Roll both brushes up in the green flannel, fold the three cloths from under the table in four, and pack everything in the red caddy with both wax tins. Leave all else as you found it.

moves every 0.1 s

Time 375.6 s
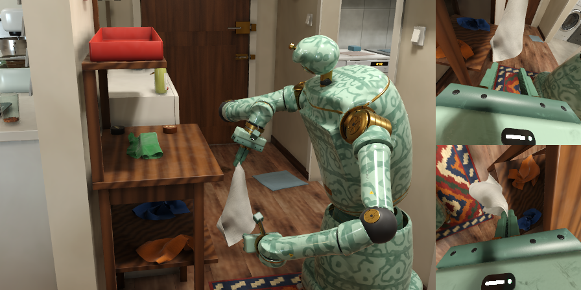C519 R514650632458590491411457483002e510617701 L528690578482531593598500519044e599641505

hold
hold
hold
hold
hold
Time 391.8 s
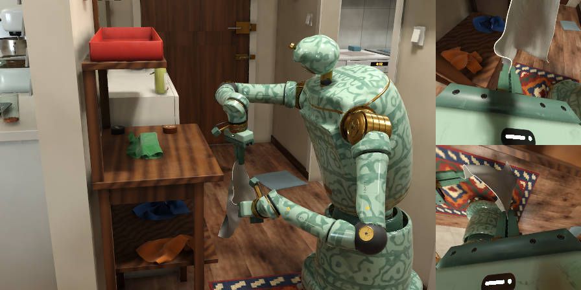C519 R518649636509599509441498581002e508599703 L519682604460550577592515537002e600658520

R498507499497484506500 L505493487489501497500
R499507499497483506500 L505493488490501497500
R499506500498484506500 L504493489490501497500
R499506500498484506500e501513502 L504493489489501497500
R499507499497484505500 L503493490489501497500
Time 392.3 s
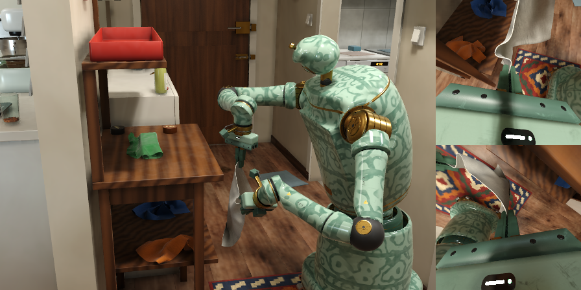C519 R517652636494600505419492558002e509605704 L522678597465568565593517532002e595651514

R499507499497484504500 L502493491489501497500
R499506499497485503500 L502492491489501497500
R498506500497485503500 L503492492489500498500
R499507500497485503500 L502492493490500498500
R499507499497485502500 L502492493490501497500
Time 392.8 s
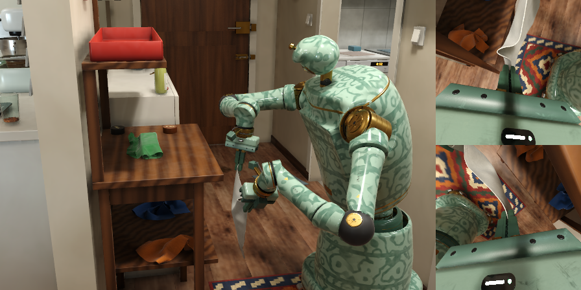C519 R516655636488599497406489533002e511613707 L523674592469580550594519528002e587646512

R499506499497486502500 L502492493490501497500
R499506500497487502500e507518506 L502492494491501497500
R499506500497487502500 L502492495491501497500
R499507499498487502500 L502492494491501497500
R499507499498488502500 L502492495491500498500
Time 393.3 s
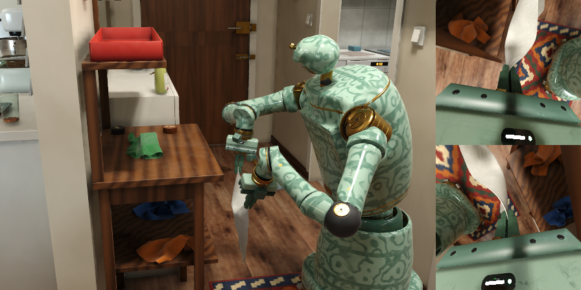C519 R515658636486598489401487510002e514622710 L523669589474589536595518524002e578640512

R499506499498488502500 L502492495492500498500
R500505500498489502500 L501492496493501498500
R500505500498489502500 L501493496493501498500
R500505500498490502500 L501494497493500498500
R499505500498491502500 L501494497493500498500
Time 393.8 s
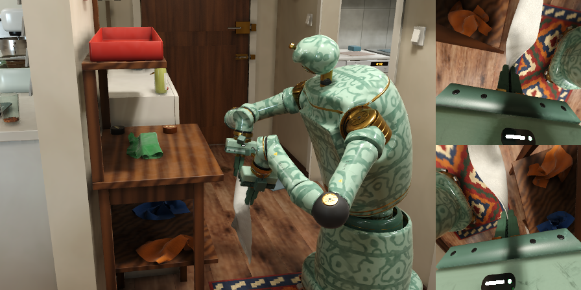C519 R515661635486598484402484492002e517629713 L524665587477594525596518521002e570634513

R499504499498492502500 L501494497494500498500
R500504499498493501500 L501494498495501499500
R500503500 L501497499
L501500499499500500500
hold
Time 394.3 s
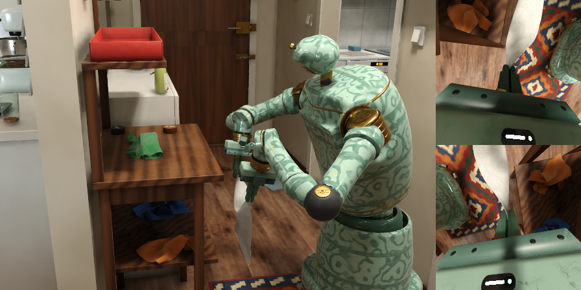C519 R514662635486597480403482482002e519632714 L524662586479596518597518519002e566630513

R501500500500499500500 L500501500
hold
hold
hold
hold
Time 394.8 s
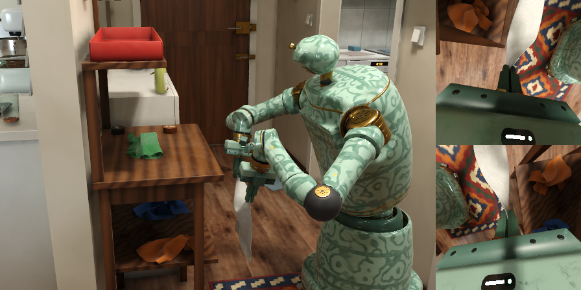C519 R514662635486597480403482481002e519632715 L524663586479596517596518519002e566630513

L501500501
L502500501
hold
hold
L500501500
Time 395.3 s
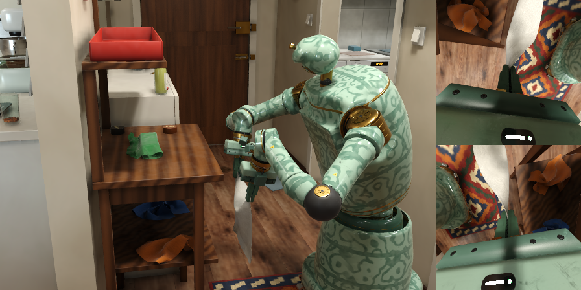C519 R514662635486597480403482481002e519632715 L524662586479596517596518519002e566630513

hold
hold
R500499500 L501499500
R501494500500500501500e498482503 L501493500e499485498
R501486500e499465505 L501485500e501470497
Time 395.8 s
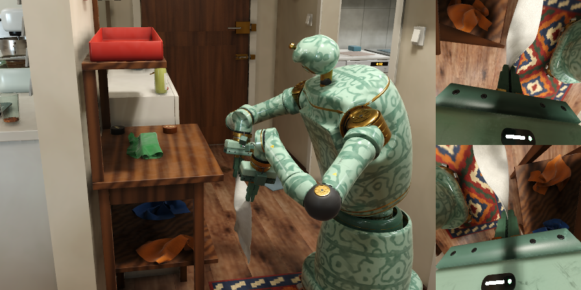C519 R514661635486597480403482481002e519629715 L524661586479596517597518519002e565628513

R502478500e501456506 L501478500e504461498
R502474501e503454505 L501474501500500501500e504460499
R501474501500500500500e504457504 L500473500e504461500
R500476500e505463502 L501476500e506466501
R501479500e507468501 L501479500e507470502
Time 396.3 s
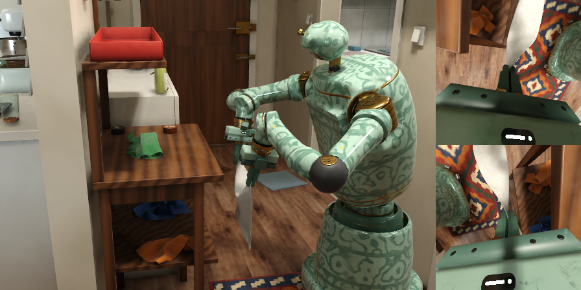C519 R514648635485597480404481481002e520608717 L524648586478596517596519519002e568609513

R501480500e508469501 L501480500e507472502
R500479500e507468501 L501479500e506470502
R500480500e507470501 L500480500e506472502
R501482500e507472501 L500481500e506474503
R501482500e507472500 L501481501e506474503
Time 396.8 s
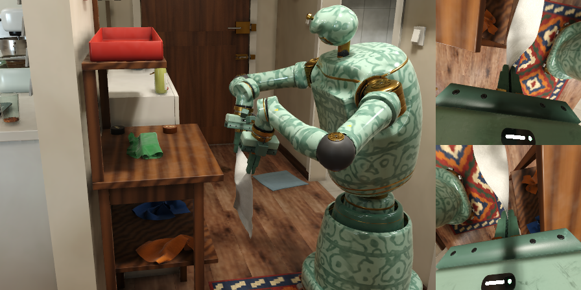C519 R514638635485597480404481481002e524592718 L524638586478596517596518520002e571594514

R501481500e507471500 L500481500e505472503
R500482500e507472500 L500483500e506473503
R500488500500500499500e508476500 L500488500e506477504
R500496500e505485500 L500495500500500499500e504486503
Le501494501
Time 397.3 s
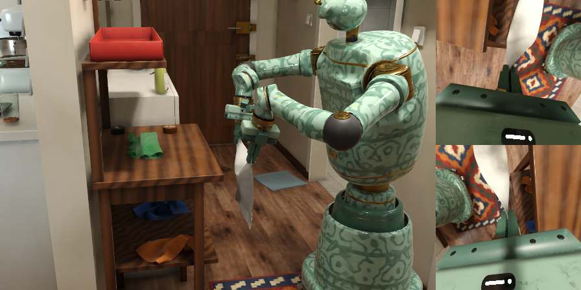C519 R514629635486597480403482481002e528580718 L524629586478596517596518519002e574583515

L500503500
L500500500
hold
hold
hold
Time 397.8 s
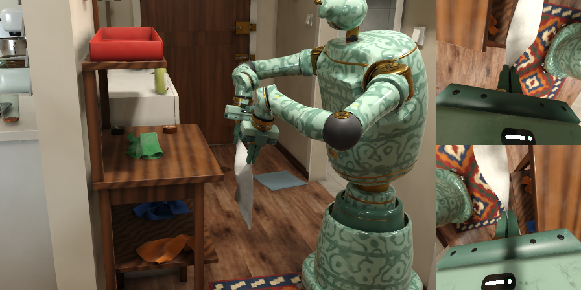C519 R514630635486597479403482481002e528580718 L524630586479596517597518519002e574583515

hold
hold
hold
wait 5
R496501501 L496501500
R492501502 L492500500
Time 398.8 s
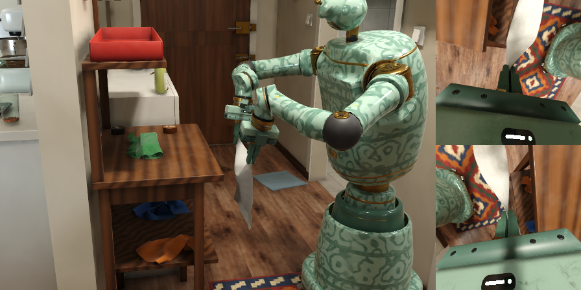C519 R514630635486597479403482481002e528580718 L524630586479596517597518519002e574583516

R488501503 L488500500
R487500503 L487500499
R485500503 L485500499499500500500
R484500502 L484500499
R483500501499500500500 L483500499
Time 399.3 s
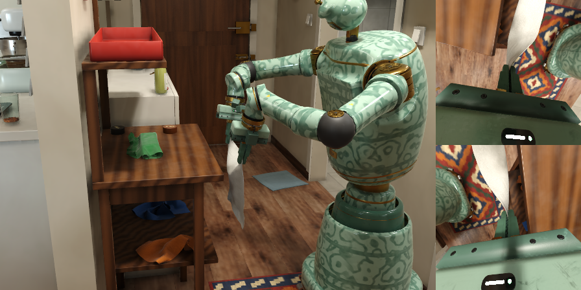C519 R506630637486597479403482481002e528580718 L516630586480597516597517519002e571583519

R482500500 L482499498499501501500
R482500499 L481499497
R481500498500499500500 L481499497
R480500497 L480499496
R479499496 L479499496
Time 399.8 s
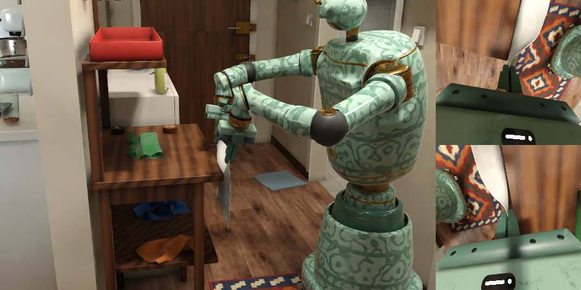C519 R496629636487597479403483481002e527581715 L506629584480597516597517518002e567582523

R479499496 L479499496
R479499495 L479498496
R478498495 L478498495
R478497495 L478498496
R478497496 L479497496
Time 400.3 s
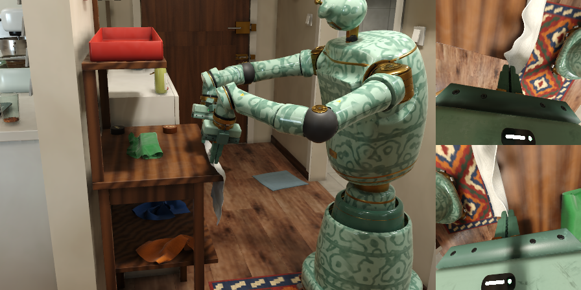C519 R485628634487597479403483481002e525580709 L495628582480597516597517518002e562582528

R479497496 L479496496
R480497496 L480496496
R481497496499500502500 L481497496499500502500
R481495496499500503500 L481495496499500503500
R481494496499500504500 L482493496499500504500
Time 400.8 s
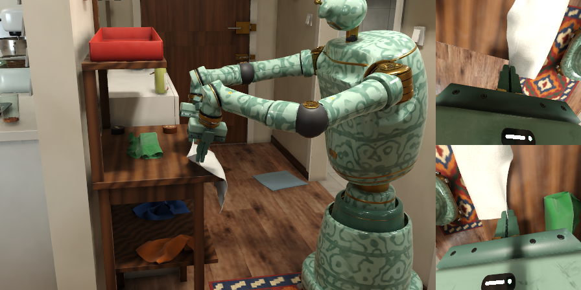C519 R474626632486596478404481481002e524579702 L484626580478596515596519518002e558580534

R483492496499500504500 L483492497
R484492496499500504500 L484492497499499503500
R485491497500500503500 L485492498499500504500
R486492497500500503500 L486492497
R487492497500500503500 L487492497500500503500
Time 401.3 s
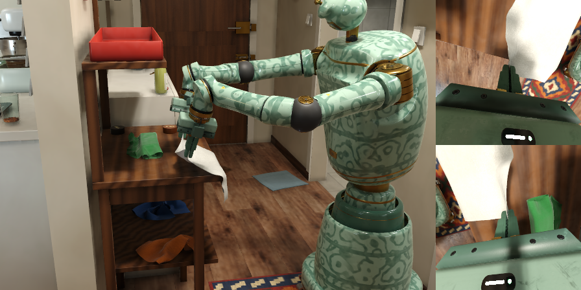C519 R466622630481596477405476481002e523577697 L476622578473595514595524518002e555578538

R488492497499500503500 L488492498
R490492498 L490493498499500503500
R492494499500500502500 L492493498
R496497499 L496496499
L499499500
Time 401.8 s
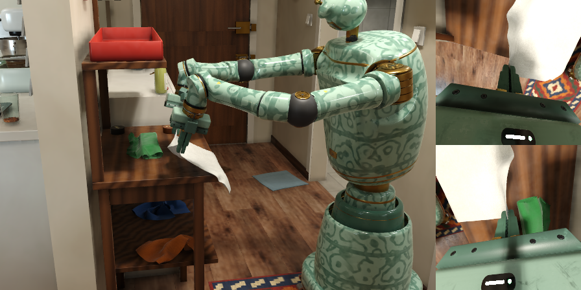C519 R460618629477595477406473481002e523575693 L470618577470594514594527518002e553576541

R500500500
hold
hold
hold
hold
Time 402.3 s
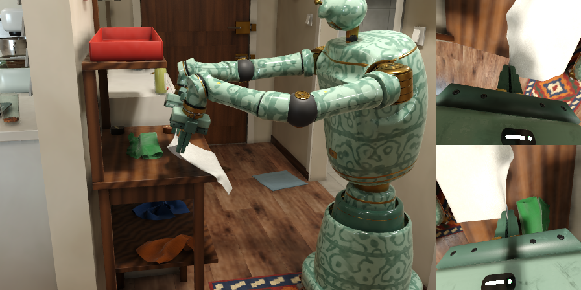C519 R460618629477595477406473481002e523575693 L470618577470594514594528518002e553576541

hold
hold
hold
hold
hold
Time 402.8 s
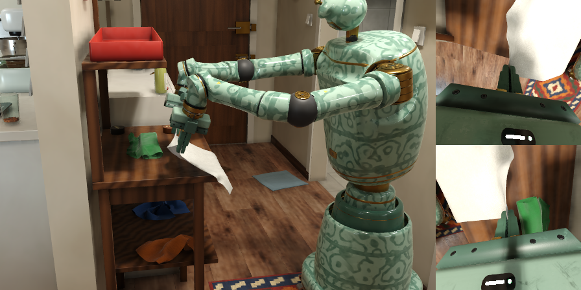C519 R460618629477595477406473481002e523575693 L470618577470594514594528518002e553576541

hold
hold
hold
hold
hold
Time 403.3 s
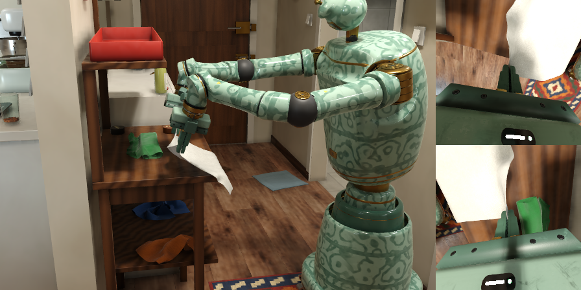C519 R460618629477595477406473481002e523575693 L470618577470594514594528518002e553576541

hold
hold
hold
hold
hold
R498502501500501501500 L498502499499500501500
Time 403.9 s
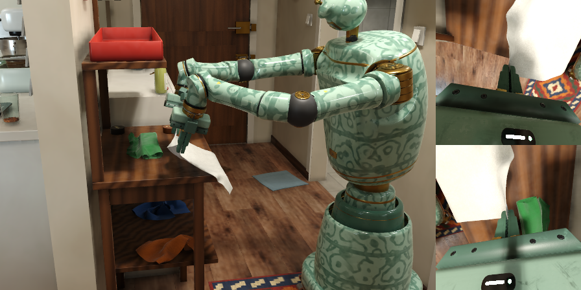C519 R460618629477595477406472481002e523575693 L470618577470594513594528518002e553576541

R494504501501501503500 L495504498498499502500
R492507500501501504500 L492507498497499503500
R491508500501501504500 L491508497497499504500
R490508500502501505500 L490508497496499504500
R488508499502501506500 L490508496496499504500
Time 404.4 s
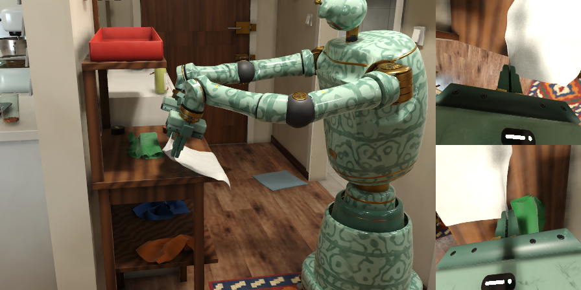C519 R455622629470593480408466482002e523576691 L465621576465593508592534518002e552577544

R488508499502501506500 L489509497496499504500
R488508499502501506500 L488509497496498505500
R488508497500501506500 L488509498497499505500
R489508497499500505500 L489508498498500505500
R490508498499500505500 L489508498499500505500
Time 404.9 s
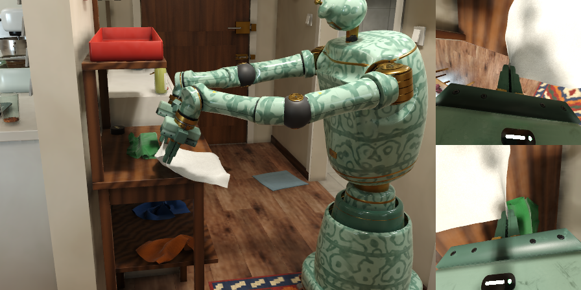C519 R449625628462591481410459483002e523578687 L460625574458591503590541517002e551579548

R490508498499500505500 L490507498499500506500
R492507498499500505500 L492506498499500505500
R493505499499500504500 L494505499499500504500
L496503500
R499501500
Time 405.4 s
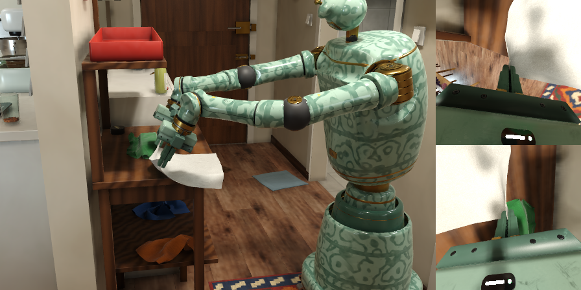C519 R445628628456588480413453483002e524580686 L456628573452588501587547517002e551581549

hold
hold
hold
hold
hold
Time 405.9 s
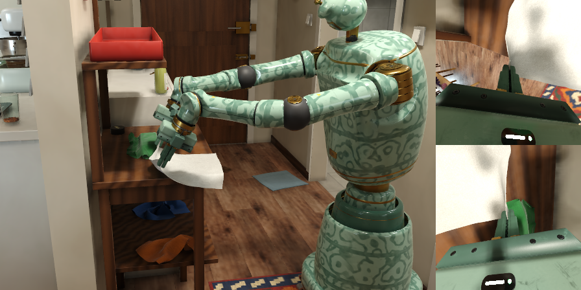C519 R445628628456588480413453483002e524580686 L456628573452588501587547517002e551581549

hold
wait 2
R502498500 L502498499
R504495500500500501500 L504495499
R505493500 L506493499500499501500
R506493500501501501500 L507493499
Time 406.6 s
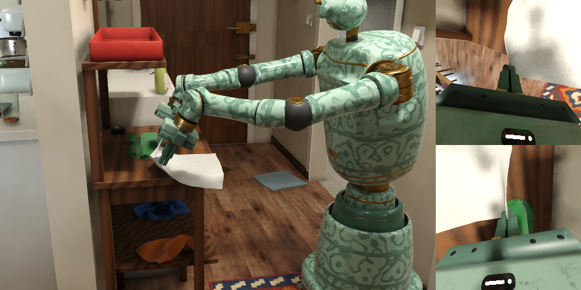C519 R446626628455587480414452483002e523580687 L457626573451587501586548517002e551580547

R507493500 L507493498499500501500
R507492500501500501500 L507493499499500501500
R508492501500500501500 L508493499
R509493501500500502500 L509493499499500501500
R509493500500500502500 L509493499499500502500
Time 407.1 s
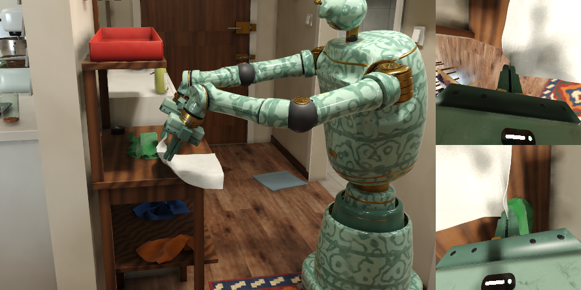C519 R450622628453586482415450484002e523579692 L461622572450586499585550517002e554580542

R510493500500500502500 L510493499
R511493501500500503500 L511494499500500503500
R512494502499500504500e499495515 L512494500499500504500
R514494501499500504500 L513494500499500504500
R514494502499500504500 L514494500499500504500e509497484
